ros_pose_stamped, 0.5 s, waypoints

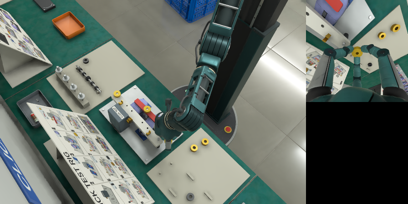R 491 165 107, -3 8 -100, -30 95 9, 23, tips 0 -19 152, 17 10 152, -17 10 152. Base. Camera 810 405 1051, -35 -37 -86, -76 65 3
pose: {position: {x: 0.4911, y: 0.1651, z: 0.1070}, orientation: {x: 0.151, y: -0.988, z: -0.043, w: 0.008}}
gripper: {position: 0.0227}
thumb: {thumb_x: 0.0000, thumb_y: -0.0191, thumb_z: 0.1518}
index: {index_x: 0.0173, index_y: 0.0100, index_z: 0.1520}
middle: {middle_x: -0.0172, middle_y: 0.0099, middle_z: 0.1522}
base: {forward: 0.0000, left: 0.0000, turn_left: 0.000}

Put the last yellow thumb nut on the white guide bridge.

pose: {position: {x: 0.4980, y: 0.1508, z: 0.1130}, orientation: {x: 0.439, y: -0.898, z: -0.035, w: 0.015}}
gripper: {position: 0.0080}
thumb: {thumb_x: 0.0000, thumb_y: -0.0049, thumb_z: 0.1454}
index: {index_x: -0.0008, index_y: 0.0010, index_z: 0.1428}
middle: {middle_x: 0.0016, middle_y: -0.0030, middle_z: 0.1403}
